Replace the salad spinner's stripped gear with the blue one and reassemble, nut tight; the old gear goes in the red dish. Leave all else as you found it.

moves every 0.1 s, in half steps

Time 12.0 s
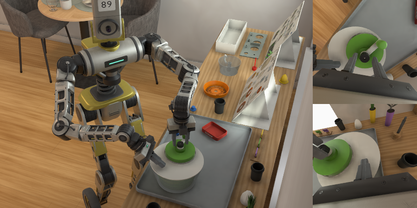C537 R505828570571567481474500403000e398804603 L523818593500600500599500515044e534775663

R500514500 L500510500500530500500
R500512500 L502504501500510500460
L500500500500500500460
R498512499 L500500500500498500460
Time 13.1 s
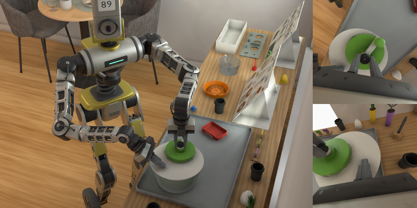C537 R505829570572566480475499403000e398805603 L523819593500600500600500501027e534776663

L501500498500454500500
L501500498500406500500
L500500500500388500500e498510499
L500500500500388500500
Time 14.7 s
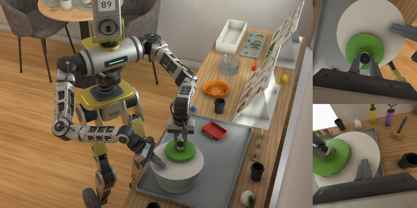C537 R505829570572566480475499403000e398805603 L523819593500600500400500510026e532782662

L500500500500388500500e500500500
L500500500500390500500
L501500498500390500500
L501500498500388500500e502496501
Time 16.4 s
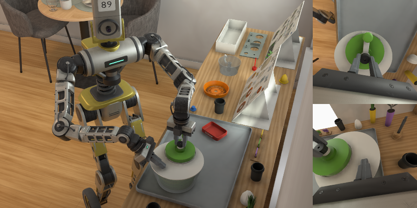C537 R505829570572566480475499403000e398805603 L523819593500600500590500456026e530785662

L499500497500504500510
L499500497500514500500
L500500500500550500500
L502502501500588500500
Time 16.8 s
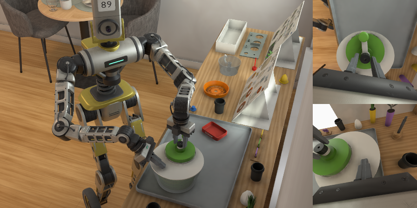C537 R505829570572566480475499403000e398805603 L523819593500600500576500435036e530784662

L503502499500606500500
L501500498500610500500
L501500498500610500500
L500502500500610500500
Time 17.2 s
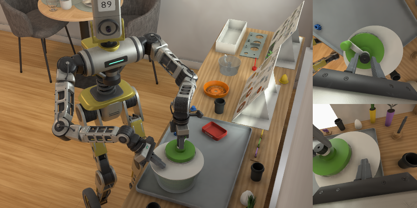C537 R505829570572566480475499403000e398805603 L523819593500600500504500400036e532782662

L500502500500610500500
L501500498500610500500
L503500499500610500500
L502500501500610500500e502500501
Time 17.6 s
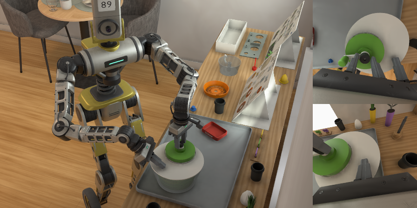C537 R505829570572566480475499403000e398805603 L523819593500600500430500429036e533779663

L501500498500612500500
L499502497500612500500
L501500498500610500500
L500500500500610500500
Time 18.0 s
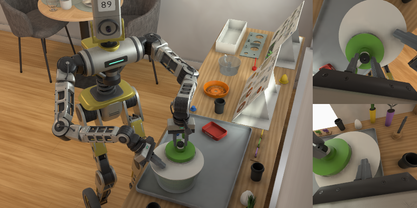C537 R505829570572566480475499403000e398805603 L523819593500600500400500504036e533778663

L500502500500610500500
L500502500500610500500
L501500498500610500500
L501500498500612500500
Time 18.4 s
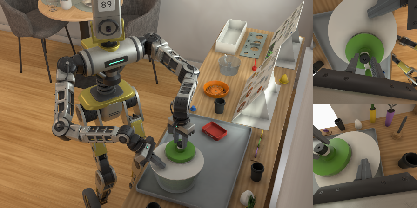C537 R505829570572566480475499403000e398805603 L523819593500600500428500569036e534776663

L501502498500612500500
L500502500500610500500
L502500501500610500500
L501500498500610500500
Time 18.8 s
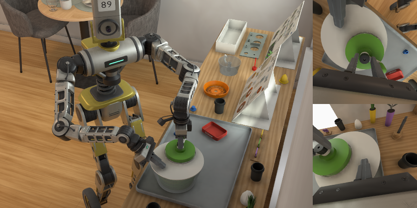C537 R505829570572566480475499403000e398805603 L523819593500600500502500600036e535775664

L501500498500610500500
L500502500502604501464
L500502500500568500500
L501502498500522500500
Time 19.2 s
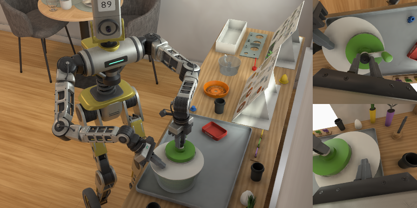C537 R505829570572566480475499403000e398805603 L523819593500600500565500576027e535774664

L501502498500462500500
L501502498500412500500e496514498
L501502498500392500500
L501502498500388500500
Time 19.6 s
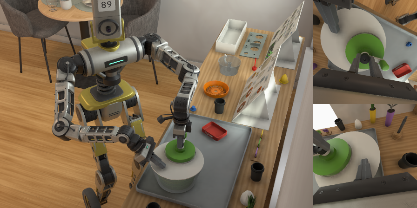C537 R505829570572566480475499403000e398805603 L523819593500600500521500598027e535775663

L501502498500388500500
L501502498500388500500
L500502500500388500500
L500502500500388500500
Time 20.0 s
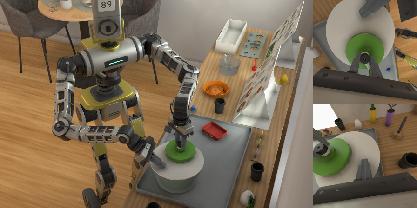C537 R505829570572566480475499403000e398805603 L523819593500600500433500574027e534776663

L500502500499388502500
L500502500500388500500
L500502500500388500500
L500502500500388500500
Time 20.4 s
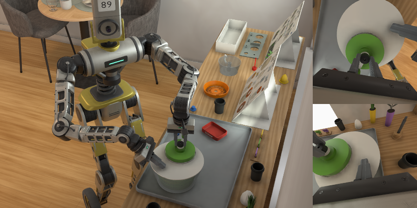C537 R505829570572566480475499403000e398805603 L523819593500600500400500500027e534777663

L500502500500388500500e494514498
L500502500500388500500
L500502500499388502500
L500502500499388502500
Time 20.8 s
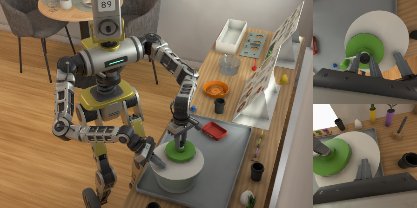C537 R505829570572566480475499403000e398805603 L523819593500600500433500426027e533780663

L500502500500388500500
L498502499500388500500
L498502499499388502500
L498502499499388502500
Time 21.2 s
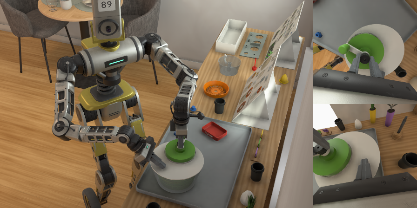C537 R505829570572566480475499403000e398805603 L523819593500600500510500400027e532781663

L498502499500388500500
L499502497500388500500e489514495
L499502497500390500500
L499502497500396500500
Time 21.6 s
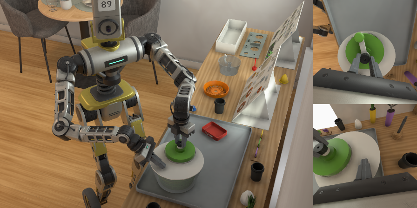C537 R505829570572566480475499403000e398805603 L523819593500600500580500439027e530784662

L501502498500434500500
hold
L501502498500496500500
hold
hold
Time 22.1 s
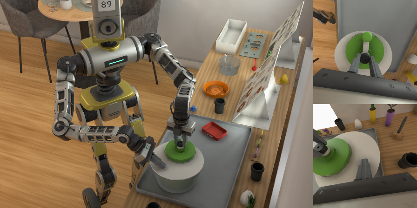C537 R505829570572566480475499403000e398805603 L523819593500600500590500456027e530784662

L499502497500504500510
L499502497500514500500
L501502498500550500500
L503500499500588500500
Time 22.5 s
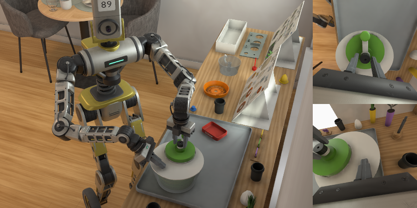C537 R505829570572566480475499403000e398805603 L523819593500600500586500448037e530784662

L502500501500606500500
L500500500500610500500
L501500498500610500500
L501500498500610500500
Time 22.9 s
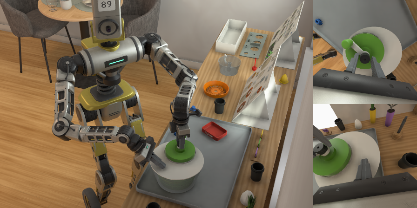C537 R505829570572566480475499403000e398805603 L523819593500600500514500401037e532781662

L501500498500610500500
L501500498500612500500e502496501
L502502501500612500500
L500502500500610500500
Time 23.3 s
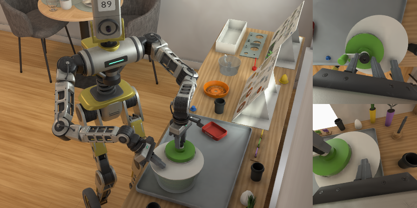C537 R505829570572566480475499403000e398805603 L523819593500600500437500423037e533780663

L501500498500610500500
L501500498500610500500
L500502500500610500500
L500502500500610500500
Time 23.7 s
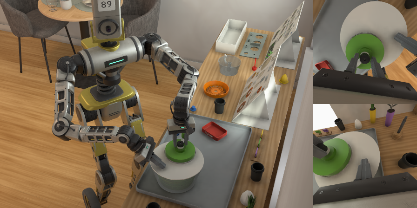C537 R505829570572566480475499403000e398805603 L523819593500600500400500494037e534778663

L501500498500610500500
L501500498500610500500
L501500498500612500500
L500502500500612500500
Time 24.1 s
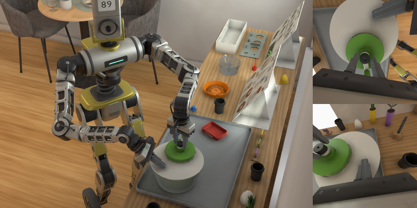C537 R505829570572566480475499403000e398805603 L523819593500600499421501561037e535776663

L500502500500610500500
L501500498500610500500e499498497
L501500498500610500500
L501500498500610500500
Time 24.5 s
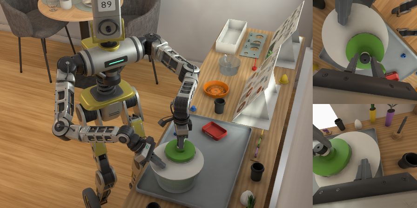C537 R505829570572566480475499403000e398805603 L523819593500600500502500600037e535775664

L503500499500610500500
L500502500501604498463
L500502500501568498500
L501500498500522500500
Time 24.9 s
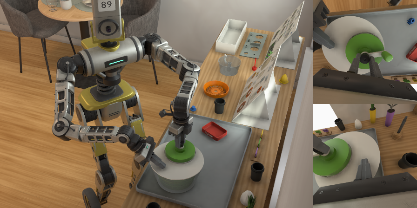C537 R505829570572566480475499403000e398805603 L523819593500600500565500576027e535774664

L501500498500462500500
L501500498500412500500
L501500498500392500500
L501500498500388500500
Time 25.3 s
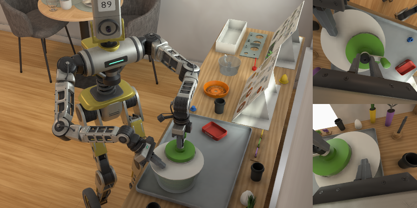C537 R505829570572566480475499403000e398805603 L523819593500600500520500598027e535774664

L501500498500388500500e496510498
L501500498500388500500
L500500500500388500500
L500500500500388500500
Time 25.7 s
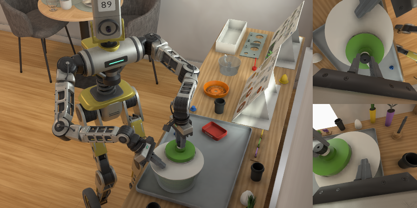C537 R505829570572566480475499403000e398805603 L523819593500600500450500587027e534776663

L501500498499388502500
L501500498500388500500
L501500498500388500500
L500500500500388500500e496516500
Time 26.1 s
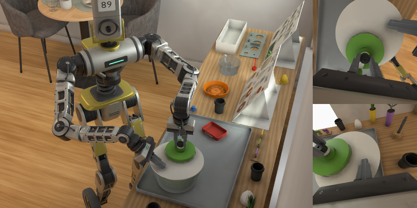C537 R505829570572566480475499403000e398805603 L523819593500600500401500511027e534777663

L500500500500388500500
L500500500500388500500
L501500498500388500500
L501500498500388500500
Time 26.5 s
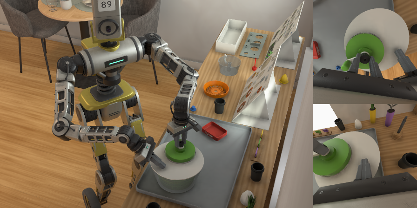C537 R505829570572566480475499403000e398805603 L523819593500600500425500433027e533779663

L501500498500388500500
L500500500500388500500
L500500500500388500500
L500500500500388500500
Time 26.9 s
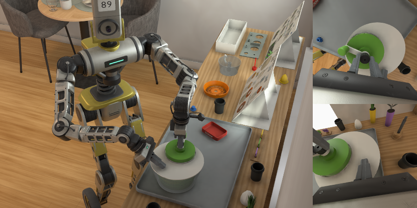C537 R505829570572566480475499403000e398805603 L523819593500600500499500400027e532781663

L500500500500388500500
L500500500500388500500
L500500500500388500500e490518498
L500500500500396500500
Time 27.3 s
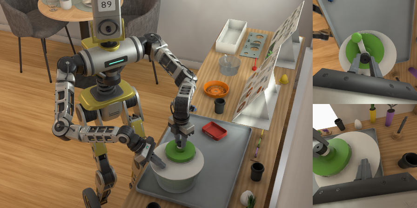C537 R505829570572566480475499403000e398805603 L523819593500600500574500432027e531784662

L501500498500436500500
L501500498500476500500
hold
hold
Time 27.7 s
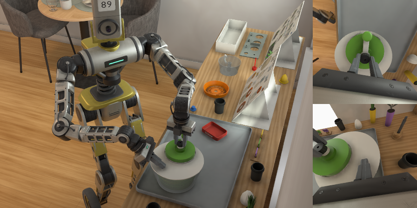C537 R505829570572566480475499403000e398805603 L523819593500600500590500456027e530785662

hold
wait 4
L501500498500504500510
L501500498500514500509
L501502498500550500500
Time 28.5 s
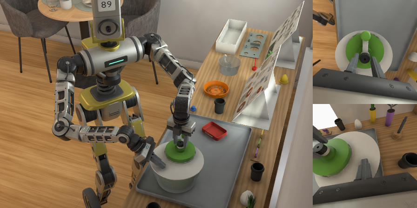C537 R505829570572566480475499403000e398805603 L523818593500600500586500448036e530784662

L501502498500588500500
L501502498500606500500
L500500500500610500500
L500500500500610500500
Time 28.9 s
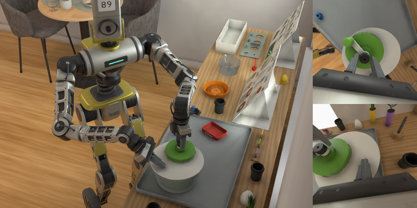C537 R505829570572566480475499403000e398805603 L523819593500600500524500403036e531782662

L501500498500610500500
L501502498500612500500
L501502498500612500500
L500500500500610500500
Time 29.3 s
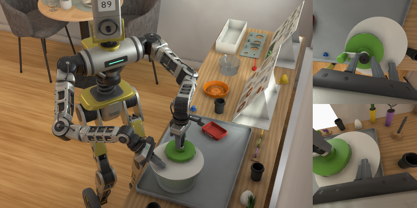C537 R505829570572566480475499403000e398805603 L523819593500600500445500417036e533780663

L500500500500610500500
L501500498500610500500
L501502498500610500500
L500502500500610500500e502500501
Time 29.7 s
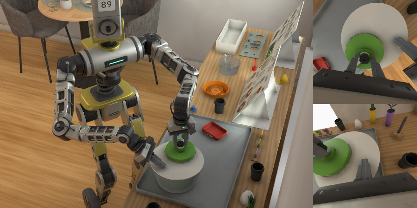C537 R505829570572566480475499403000e398805603 L523819593500600500404500473036e533777663

L500500500500612500500
L501500498500612500500
L501500498500610500500
L501502498500610500500
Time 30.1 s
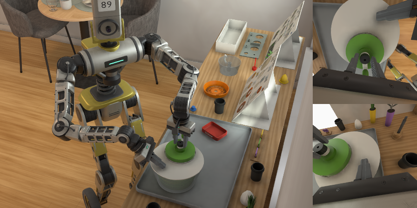C537 R505829570572566480475499403000e398805603 L523819593500600500421500561036e534776663

L501502498500610500500
L500500500500610500500
L502500501500610500500
L503500499500612500500
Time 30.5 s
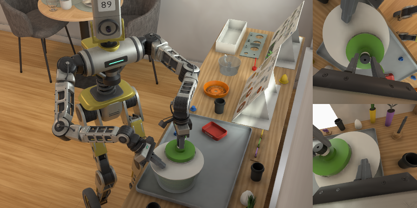C537 R505829570572566480475499403000e398805603 L523819593500600500481500598036e535775663

L501502498500612500500
L500502500500610500500
L500500500500610500500
L501500498500610500500
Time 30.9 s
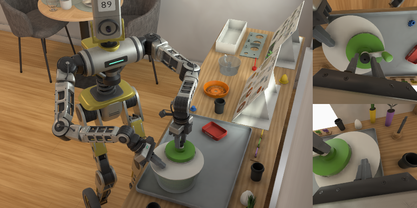C537 R505829570572566480475499403000e398805603 L523818593500600499568500574036e535774664

L501502498500604500464
L501500498500568500500
L501500498501522498500
L501500498501462498500
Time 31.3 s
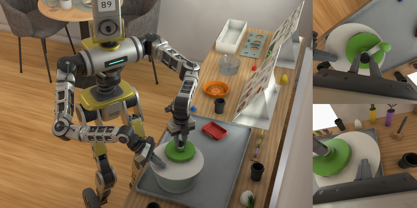C537 R505829570572566480475499403000e398805603 L523819593500600500589500545026e535773664

L500500500500412500500e497512497
L500500500500392500500
L500500500502388501500
L500500500502388501500
